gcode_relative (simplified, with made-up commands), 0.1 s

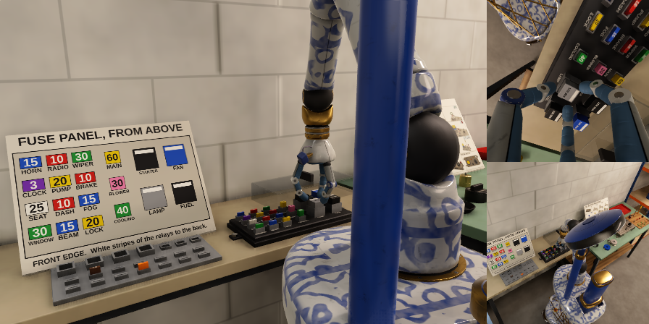R 437 -38 75, 0 0 -100, 98 20 0, 40, tips 0 -28 146, 25 14 146, -25 14 147. Base. Camera -384 394 376, 94 -27 -22, -29 -96 -3

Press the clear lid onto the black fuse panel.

G91 G1 X3.0 Y-1.2 Z7.4 A0.0 B0.0 C2.9 S40.3
